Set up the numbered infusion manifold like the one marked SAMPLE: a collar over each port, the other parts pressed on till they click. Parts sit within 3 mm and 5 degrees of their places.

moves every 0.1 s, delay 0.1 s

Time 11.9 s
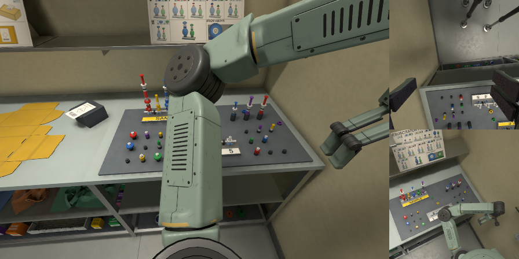C543 R568556293500600500400500504120e497537328

hold
B505502500
B517505500
B531510500
B544514500
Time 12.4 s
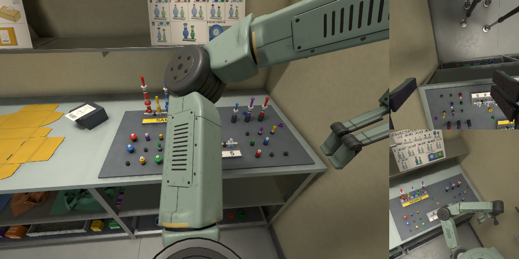C543 R568556293500600500400500504120e497537329

B550516499
B550516499
B542514500
B531511500
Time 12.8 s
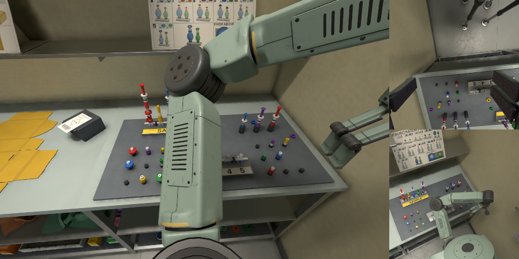C543 R568556293500600500400500504120e498537326

B515505500
hold
hold
hold
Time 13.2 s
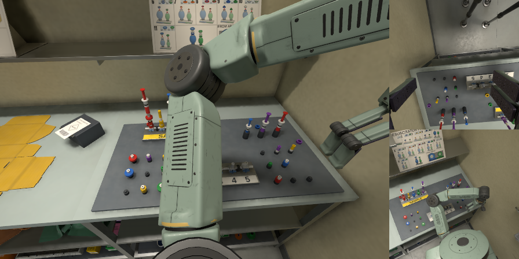C543 R568556293500600500400500504120e497538328

hold
hold
hold
R504501508500498500460
R509504517500495500460
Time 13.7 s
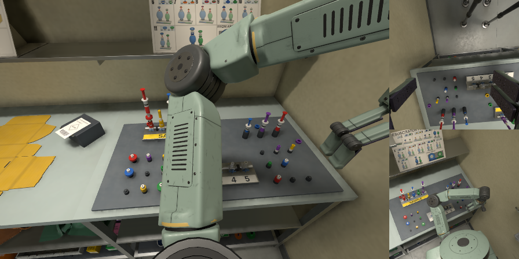C543 R569556293500600500400500504120e497538328

R514508527500493500460
R519512536500493500460
R522517541500493500460
R522522542500493500460
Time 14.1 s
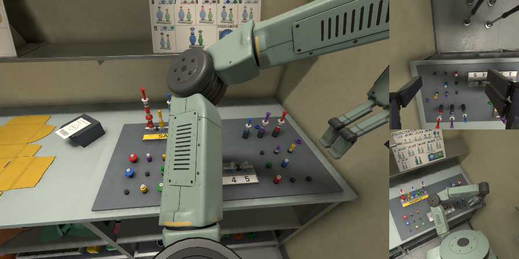C543 R575560306500600499400500494098e500541330

R521526541501492499460
R520529539501492499460
R520532538501492499460
R520533537501493499466
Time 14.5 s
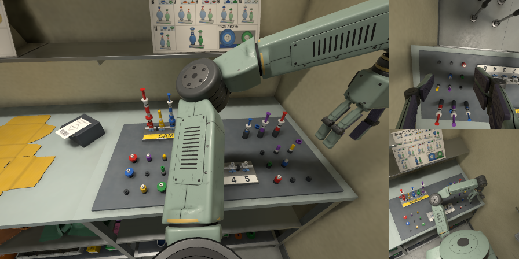C543 R584571323500600499402499482061e503548333

R520533536501493500500
R519533536501493500500e509503500
R519534536501493499500e509502500
R519532537501492499500
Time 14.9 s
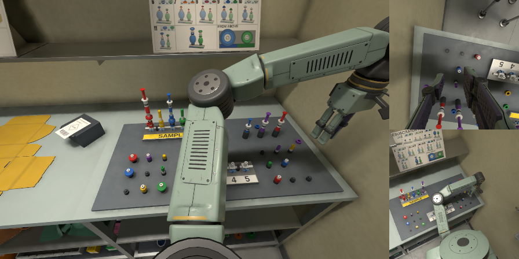C543 R593586339499600500404499471032e508551334

R520533536501493499500
R520534536500493499500
R519533536501493499500
R519533536501493499500
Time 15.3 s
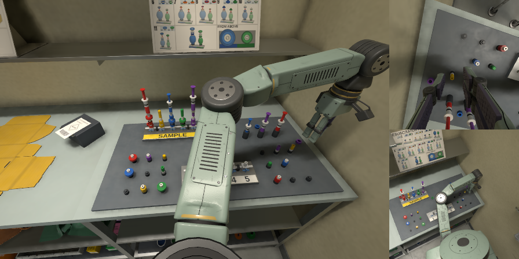C543 R601600355500600499408499461032e517558334

R520534536501492500500
R519533533501492500500
R515528527501493499500
R511524521501493499500
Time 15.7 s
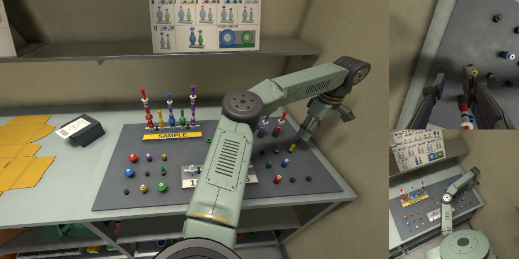C543 R609616371499600499414499450032e529566332

R508518513501494499500
R505512507501496500500
R502507503501498500500
R501504500
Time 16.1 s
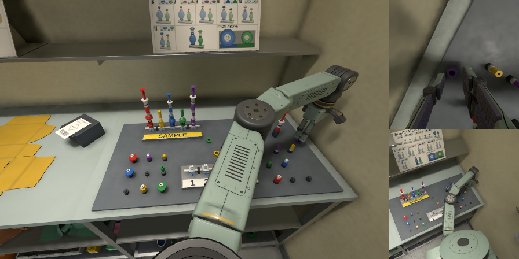C543 R612622375499600500417499444032e534569331

hold
R500500500
hold
hold
R501509501
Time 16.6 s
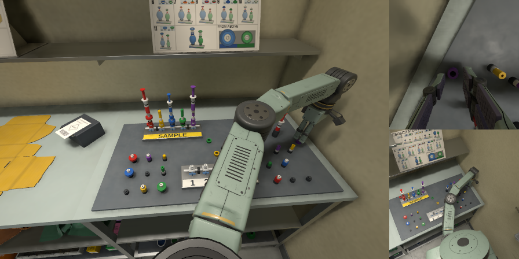C543 R612622375500600500417500444032e533569331

R502517501500500500496
R502517501
R501511501
hold
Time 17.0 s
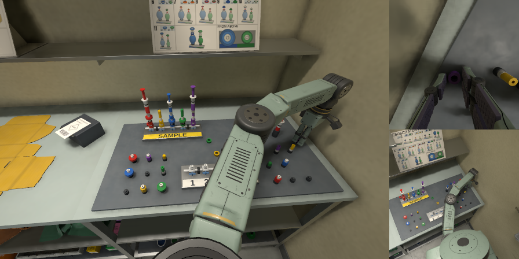C543 R612629375500600500417500444028e534573331

hold
R500500500500500499489
hold
hold
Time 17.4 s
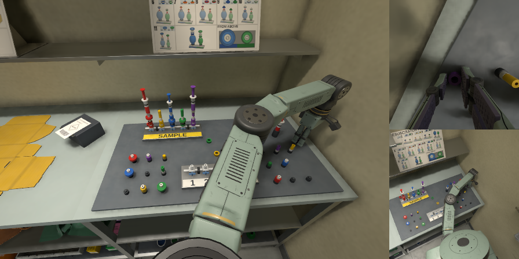C543 R612629375500600500417500444021e533573332

hold
R500499500
R500494500
R499486499500499500500
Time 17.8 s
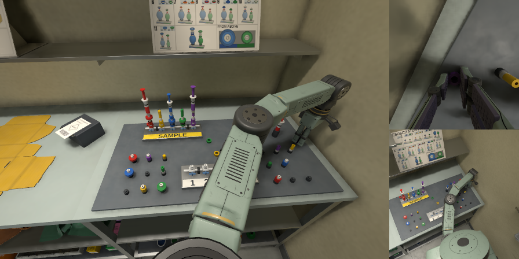C543 R612628375501600500417500444020e533572332

R493477496500493501500
R485471492500487501500
R473474486500484500500
R462481480499484500500
